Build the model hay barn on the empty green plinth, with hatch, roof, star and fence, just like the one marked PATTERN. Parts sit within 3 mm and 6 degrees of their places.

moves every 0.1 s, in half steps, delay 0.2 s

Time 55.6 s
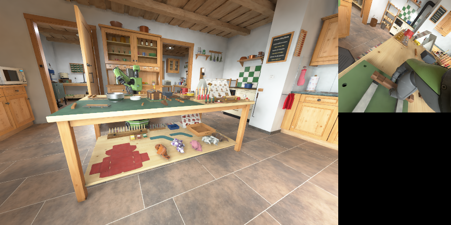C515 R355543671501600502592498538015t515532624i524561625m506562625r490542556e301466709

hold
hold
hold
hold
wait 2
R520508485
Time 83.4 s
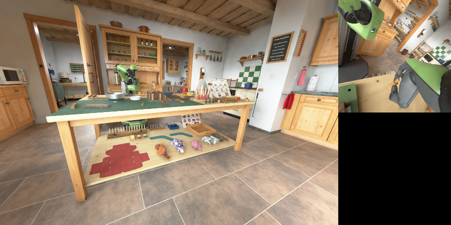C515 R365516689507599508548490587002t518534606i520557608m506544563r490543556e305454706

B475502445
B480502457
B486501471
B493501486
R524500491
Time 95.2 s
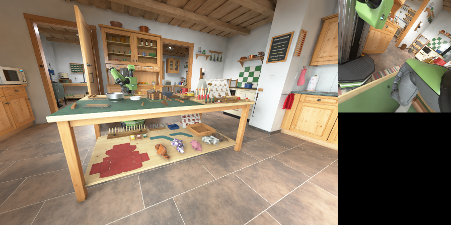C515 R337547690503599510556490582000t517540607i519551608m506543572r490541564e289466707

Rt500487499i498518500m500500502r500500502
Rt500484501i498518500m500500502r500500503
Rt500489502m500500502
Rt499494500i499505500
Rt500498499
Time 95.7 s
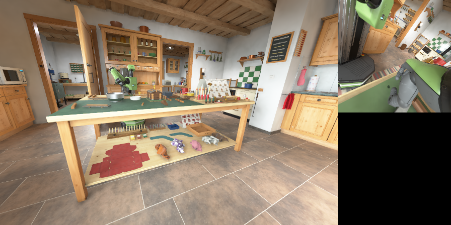C515 R337547690503599510556490582016t517526606i517569607m506543573r490540566e289466707

Rt500499499
R525500487500500500500
R528492486497500501500
R533480486496500500500
R533470484496500500500
R532450483496500500500
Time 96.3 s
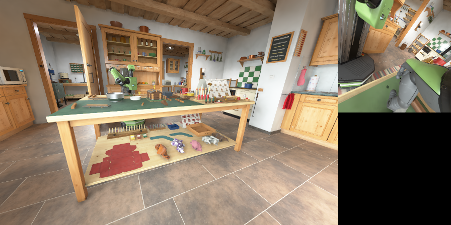C515 R338546690503600509556491583021t517522606i517572607m506543574r490541566e289465707

R528430486
R524414491501504503500
R515404496503508503500
R509410500505510502500
R506422501506510501500
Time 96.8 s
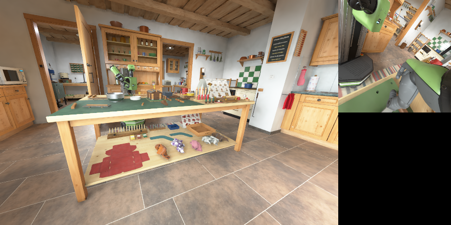C515 R340530689502600506557493582021t517522606i517572607m506543574r490541566e289458711

R509442500504508502500
R512460499504504502500
R515478496504502502500
hold
hold
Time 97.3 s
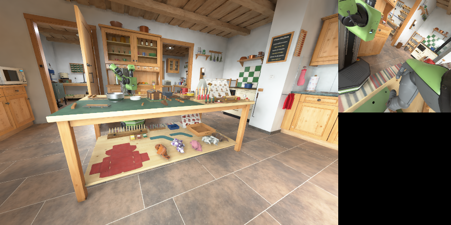C515 R337512691501600509563492578021t517522606i517572607m506543574r490541566e283452717

hold
R519488497501500498500
R518474504499498497500
R514456517500496496500
R508442530500496496500
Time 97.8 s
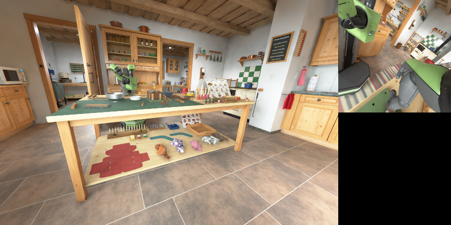C515 R337510692502600510563491577021t517522606i517572607m506543574r490541566e283452717

R500428544499494493500
R491420553500492491500
R484418561500492491500
R478422564497492492500
R472426568496490494500
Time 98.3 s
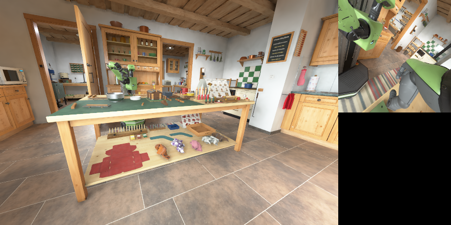C515 R333494703508599508558489580021t517522606i517572607m506543574r490541566e274446725

R466434570496490494500
R458440573495490496500
R453448575494490495500
R448456577491488496500
R444464576491490496500
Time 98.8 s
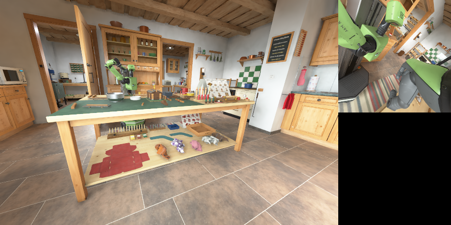C515 R321475724513599503550491586021t517522606i517572607m506543574r490541566e255444741

R446476566492492499500
R454486554494492499500
R466496537494494499500
R479500523
R490502508
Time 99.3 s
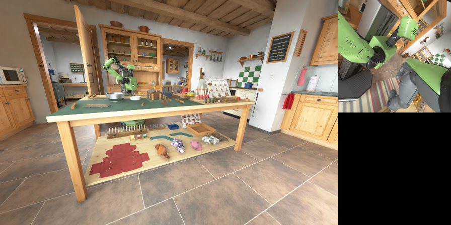C515 R309469740516599497543496590021t517522606i517572607m506543574r490541566e243448751

hold
hold
hold
R502504496
hold
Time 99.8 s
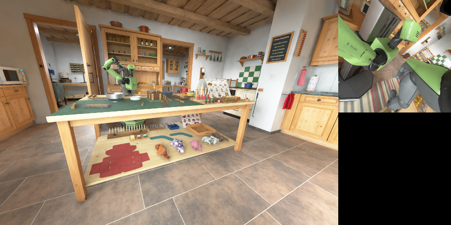C515 R307469742516599496543497590021t517522606i517572607m506543574r490541566e240450752

B500500502
B501500507
B502500516
B504500524
B505500533
B506500540
B507500547
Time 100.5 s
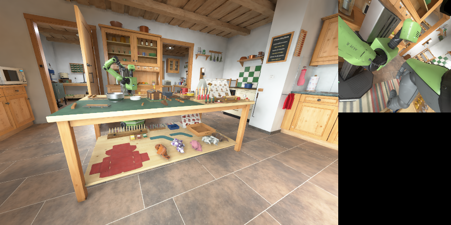C515 R310469741516599497539497592021t517522606i517572607m506543574r490541566e243450749

B508500554
R504504495499498502500 B508500561
B509500567
R503504497500500500500 B510501572
B511501576
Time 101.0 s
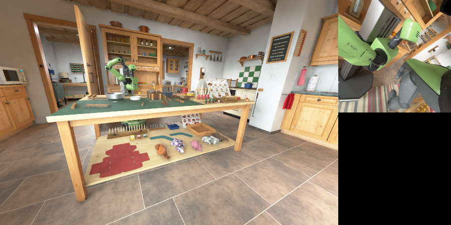C515 R329469740516599499522497598021t517522606i517572607m506543574r490541566e261450736

B512501580
B512501582
B512501584
B513501586
B513500587
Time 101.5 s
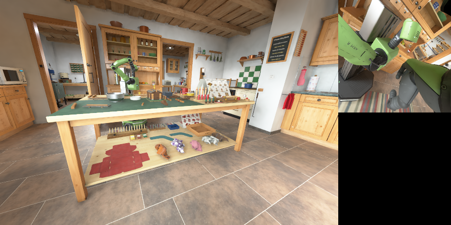C515 R356469744515599504494497600021t517522606i517572607m506543574r490541566e293449722

B512500586
B512500585
B513500585
B513500585
B510500578
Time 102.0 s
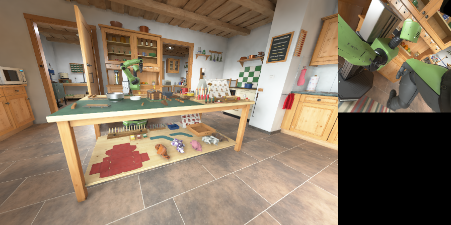C515 R386468760513599508464497593021t517522606i517572607m506543574r490541566e329450717

B509500572
B509500567
B510500562
B508500556
B507500549
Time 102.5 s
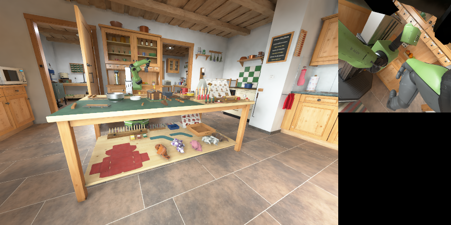C515 R404466780511599512440497580021t517522606i517572607m506543574r490541566e363453720

B506500541
R511528476 B505500532
R511528474 B504500524
B503500515
R512528473 B502500507
